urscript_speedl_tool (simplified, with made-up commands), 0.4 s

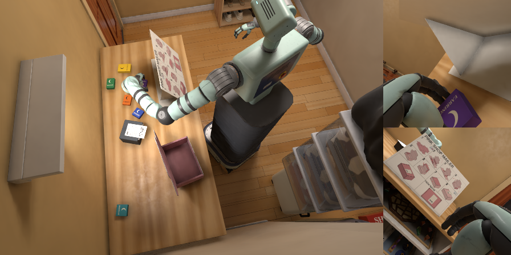R 279 1129 1074, -35 94 -5, -93 -35 -12, 39, tips 13 14 104, 18 65 105, 3 65 105. L -329 1197 786, 0 99 12, -7 12 -99, 50, tips 13 -7 104, 18 -70 105, 4 -70 105. Base. Camera 1300, -2 93 38, 100 2 0

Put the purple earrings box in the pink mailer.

right: speedl(in_tool([0.001, 0.000, 0.000, 0.00, 0.00, 0.00]), a=5)
right: rq_move(131)
right: set_thumb([0.000, 0.000, 0.000])
right: set_index([0.000, 0.000, 0.000])
right: set_middle([0.000, 0.000, 0.000])
left: speedl(in_tool([0.008, -0.002, -0.267, 0.00, 0.00, 0.00]), a=5)
left: rq_move(141)
left: set_thumb([0.000, 0.000, 0.000])
left: set_index([0.000, 0.000, 0.000])
left: set_middle([0.000, 0.000, 0.000])
set_base([0.000, 0.000, 0.000])
